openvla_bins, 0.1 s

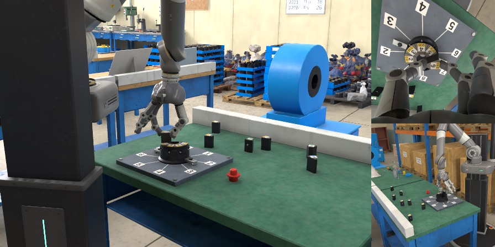R -66 25 1415, -8 95 29, -94 -17 31, 26, tips 0 -26 176, 30 94 177, 0 24 178, -30 106 172. Base. Camera 512, -1 -96 -26

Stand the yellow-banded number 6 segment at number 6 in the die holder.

128 130 129 128 128 128 20 128 128 128 128 128 128 128 128 128 128 128 128 128 128 128
